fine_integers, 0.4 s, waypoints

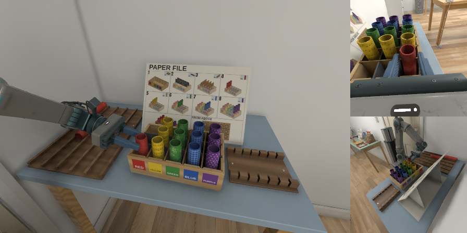R 412 -100 104, 6 -96 -27, -100 -6 0, 37. Camera 95 -320 427, 80 26 -54, 30 -95 -1
41236,-10049,10351,14629,-13693,11061,3749

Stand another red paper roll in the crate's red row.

41167,-9452,10631,14630,-13698,11065,4381
